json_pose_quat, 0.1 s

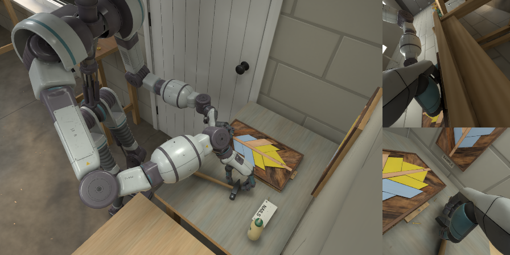R 714 -75 893, 3 -11 -99, 100 2 3, 41, tips 21 27 153, 34 89 155, 9 88 154. L 612 161 896, 100 -5 -7, 4 98 -19, 0, tips 23 -50 132, 28 -64 135, 9 -55 81. Base. Camera 787 -750 1897, -27 63 -73, 90 43 3
{"right": {"position": [0.714, -0.075, 0.893], "rotation": [0.049, 0.700, 0.712, -0.029], "gripper": 0.041, "thumb": [0.021, 0.027, 0.153], "index": [0.034, 0.089, 0.155], "middle": [0.009, 0.088, 0.154]}, "left": {"position": [0.612, 0.161, 0.896], "rotation": [0.678, -0.053, 0.728, -0.084], "gripper": 0.000, "thumb": [0.023, -0.050, 0.132], "index": [0.028, -0.064, 0.135], "middle": [0.009, -0.055, 0.081]}, "base": [0.000, 0.000, 0.000]}

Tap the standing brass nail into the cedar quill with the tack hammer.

{"right": {"position": [0.714, -0.075, 0.882], "rotation": [0.049, 0.700, 0.712, -0.028], "thumb": [0.022, 0.027, 0.153]}, "left": {"position": [0.612, 0.161, 0.894], "rotation": [0.679, -0.053, 0.727, -0.083], "thumb": [0.024, -0.053, 0.132], "index": [0.029, -0.061, 0.133]}}
